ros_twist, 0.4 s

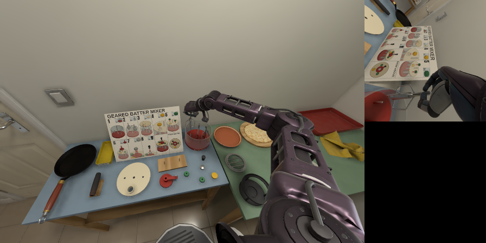R 593 -257 251, 31 -18 -93, 66 75 8, 0, tips 14 29 91, 16 46 92, 5 38 53, -9 36 47, -18 35 43. Base. Head -21 44. Camera 128 -33 703, 67 -25 -70, -36 -93 0

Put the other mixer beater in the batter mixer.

twist: {linear: {x: 0.009, y: -0.016, z: -0.039}, angular: {x: 0.00, y: 0.00, z: -0.01}}
gripper: {position: 0.000}
thumb: {thumb_x: 0.000, thumb_y: 0.000, thumb_z: 0.000}
index: {index_x: 0.000, index_y: 0.000, index_z: 0.000}
middle: {middle_x: 0.000, middle_y: 0.000, middle_z: 0.000}
ring: {ring_x: 0.000, ring_y: 0.000, ring_z: 0.000}
little: {little_x: 0.000, little_y: 0.000, little_z: 0.000}
cmd_vel: {linear: {x: 0.000, y: 0.000}, angular: {z: 0.000}}
head: {pan: 0.00, tilt: 0.00}
